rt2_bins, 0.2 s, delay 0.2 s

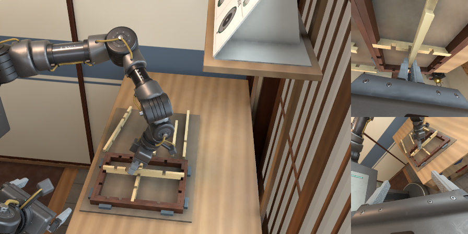R 482 -70 1113, -23 78 -59, 93 -1 -38, 110. L 488 304 850, -39 -26 -89, 31 -94 14, 9. Base. Camera 953 -467 1804, -29 72 -63, 92 40 3

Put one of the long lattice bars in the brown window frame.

0 128 128 128 128 128 128 0 128 128 126 128 128 128 255 128 128 128
